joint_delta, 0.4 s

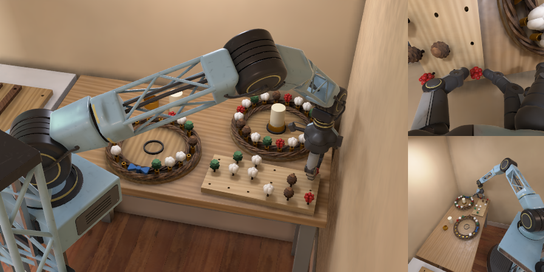R joints 45 67 31 75 -39 49 -11, 776 -365 62, -1 1 -100, 99 14 0, 30, tips 0 -28 176, 30 124 157, 0 26 178, -30 125 157. Torso joints 622. Base. Camera -499 -821 1271, 63 44 -64, 57 -82 1

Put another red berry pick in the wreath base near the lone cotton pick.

R502489502506504505499481t500509498i500498501m500487496r500498502 B500500500
